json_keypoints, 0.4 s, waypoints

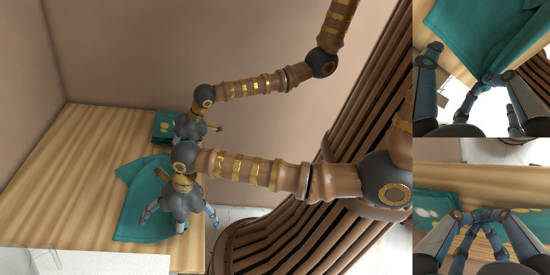R 517 -135 89, 25 -11 -96, 58 81 5, 4, tips 0 -13 176, 13 -3 175, -2 11 175, -14 2 176. L 459 228 94, 0 0 -100, 13 -99 0, 3, tips 0 15 175, 115 0 177, 0 -7 172, -116 0 177. Camera 415 692 827, 1 -77 -63, -99 -10 12
{"right": {"points": [487.7, -120.7, 204.0, 510.3, -144.4, 88.0, 524.6, -124.6, 89.3], "thumb": [0.0, -12.5, 175.9], "index": [12.7, -2.5, 175.1], "middle": [-1.6, 11.5, 174.9], "ring": [-13.6, 1.7, 175.7]}, "left": {"points": [459.4, 227.0, 213.9, 460.8, 216.3, 93.8, 458.0, 238.8, 93.9], "thumb": [0.0, 15.4, 174.7], "index": [115.5, 0.1, 177.1], "middle": [0.1, -6.8, 172.2], "ring": [-115.6, 0.1, 177.1]}}

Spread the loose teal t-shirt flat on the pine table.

{"right": {"points": [445.0, -127.5, 166.8, 474.2, -147.7, 51.7, 485.7, -131.4, 53.5], "thumb": [0.0, -5.7, 171.9], "index": [3.1, -0.4, 169.6], "middle": [-0.2, 3.0, 169.8], "ring": [-1.6, -0.3, 168.7]}, "left": {"points": [428.8, 222.2, 175.9, 429.9, 212.3, 55.9, 427.4, 232.1, 55.9], "thumb": [0.0, 12.1, 173.1], "index": [115.1, 0.1, 177.2], "middle": [0.0, -1.9, 169.2], "ring": [-115.5, 0.1, 177.2]}}
